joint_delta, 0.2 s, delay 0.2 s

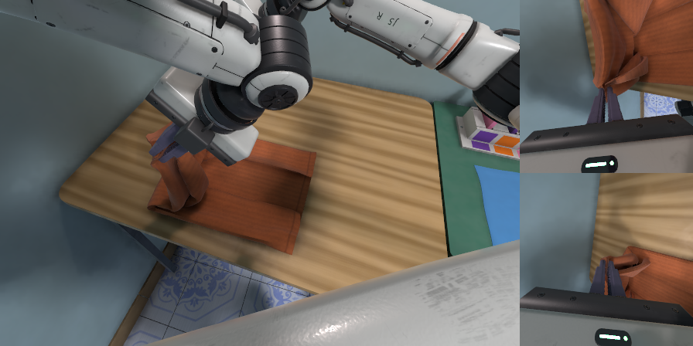R joints 79 35 -70 84 -91 57 -103, 626 -46 1010, 38 60 -70, -38 -60 -71, 7. L joints 122 -8 -116 97 99 -99 61, 435 73 1011, 38 60 -71, -37 -60 -71, 7. Torso joints 357. Base. Head -14 54. Camera 141 -18 1316, 56 -14 -81, -25 -97 0

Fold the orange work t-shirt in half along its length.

R484525499520503496493500 L484476501491503501520499 B500500500
